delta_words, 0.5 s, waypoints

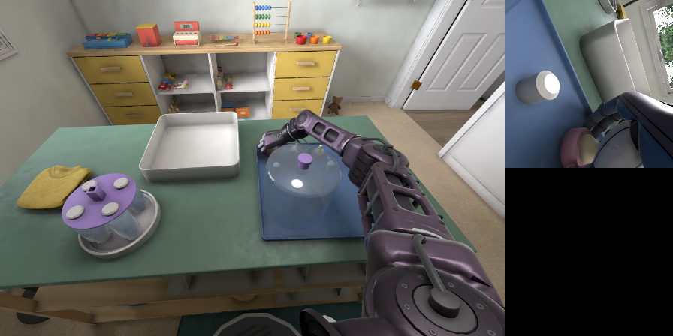R 69 523 572, -5 91 42, -99 0 -11, 40, tips 13 13 104, 18 64 105, 4 65 106, -11 59 102, -23 60 91. Base. Head -24 47. Camera 545, 0 73 68, 100 0 0

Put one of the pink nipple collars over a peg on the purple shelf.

R right 3 up 50 away 2 ccw 1 close 15t501510499i500493499m500494499r500500500l500499500 B500500500
